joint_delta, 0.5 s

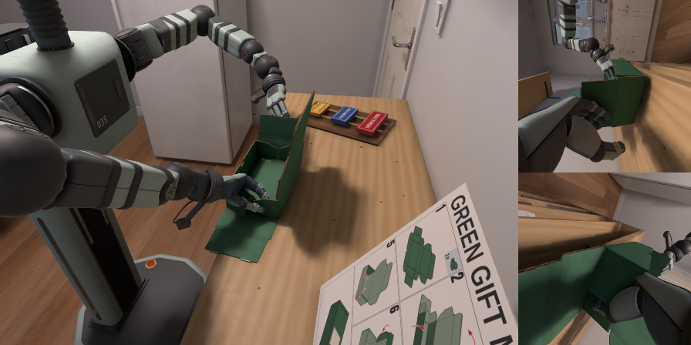R joints 112 38 38 130 -8 40 -152, 485 -68 907, 85 -6 -52, -2 99 -15, 0, tips 14 33 104, 17 43 106, 2 40 103, -10 38 102. L joints 107 74 58 112 9 -25 -142, 502 196 962, 60 -34 -73, 11 93 -35, 40, tips 13 -12 104, 18 -65 105, 4 -66 106, -10 -66 102. Torso joints 709. Base. Camera 611 -583 1399, -19 78 -60, 98 22 -4

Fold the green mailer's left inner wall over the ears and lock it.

R483502497498474509462500t505536477i498475486m503493495r500497498 L539396531520590560491501t500500499i500500500m500500500 T498 B500500500
